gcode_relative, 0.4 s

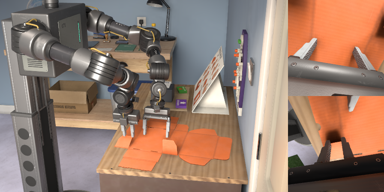R 421 -96 41, 0 21 -98, 100 -1 0, 28. L 527 -20 17, -1 -20 -98, -100 2 0, 96. Base. Camera 902 -1486 785, -26 90 -36, 96 27 -2

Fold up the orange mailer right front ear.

T1 G91 G1 X4.3 Y1.8 Z4.6
T2 G91 G1 X0.1 Y0.0 Z5.1
